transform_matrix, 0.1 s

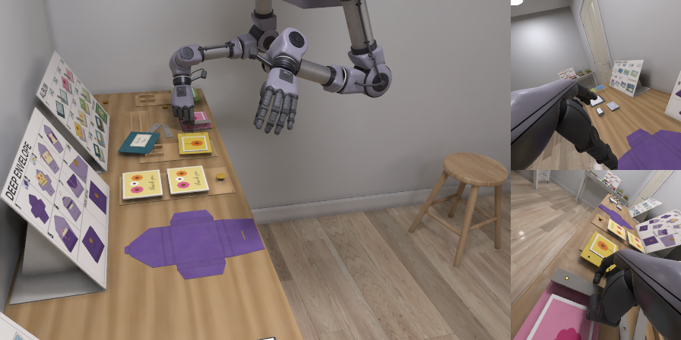R 296 -227 25, -6 1 -100, 32 95 -1, 9, tips 16 29 109, 22 61 109, 5 43 67, -12 41 60, -27 39 54. L 329 401 300, 45 18 -87, -30 -89 -34, 96, tips 15 12 123, 26 -105 124, 5 -106 125, -16 -106 122, -40 -102 103. Base. Camera 777 1281 752, -38 -77 -50, -90 43 3
right matrix: -0.945 0.322 -0.060 0.296 0.322 0.947 0.011 -0.227 0.060 -0.009 -0.998 0.025; gripper: 0.009; thumb: 0.016 0.029 0.109; index: 0.022 0.061 0.109; middle: 0.005 0.043 0.067; ring: -0.012 0.041 0.060; little: -0.027 0.039 0.054
left matrix: 0.840 -0.300 0.451 0.329 -0.415 -0.892 0.179 0.401 0.349 -0.338 -0.874 0.300; gripper: 0.096; thumb: 0.015 0.012 0.123; index: 0.026 -0.105 0.124; middle: 0.005 -0.106 0.125; ring: -0.016 -0.106 0.122; little: -0.040 -0.102 0.103
base: 0.000 0.000 0.000

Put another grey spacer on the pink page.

right matrix: -0.945 0.322 -0.059 0.296 0.322 0.947 0.011 -0.228 0.059 -0.009 -0.998 0.023; gripper: 0.000; thumb: 0.016 0.032 0.107; index: 0.022 0.058 0.108; little: -0.028 0.039 0.055
left matrix: 0.840 -0.300 0.452 0.329 -0.414 -0.892 0.179 0.401 0.349 -0.337 -0.874 0.300
